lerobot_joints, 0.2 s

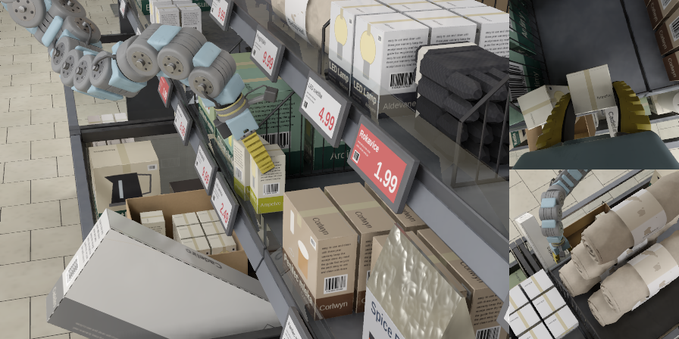R joints 24 17 25 16 55 -35 -42, 631 -460 1234, 45 4 -89, 9 -100 0, 59. Torso joints 527. Base. Camera 387 -1797 1863, 15 89 -43, 99 -17 0
{"j1.pos": 23.8, "j2.pos": 17.5, "j3.pos": 24.6, "j4.pos": 16.3, "j5.pos": 55.1, "j6.pos": -35.0, "j7.pos": -42.3, "grip.pos": 65, "t1.pos": 527.2, "forward.pos": 0.0, "left.pos": 0.0, "turn_left.pos": 0.0}

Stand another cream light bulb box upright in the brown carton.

{"j1.pos": 24.3, "j2.pos": 18.5, "j3.pos": 25.2, "j4.pos": 16.9, "j5.pos": 56.2, "j6.pos": -36.7, "j7.pos": -40.5, "grip.pos": 60, "t1.pos": 527.2, "forward.pos": -0.1, "left.pos": 0.2, "turn_left.pos": 0.0}
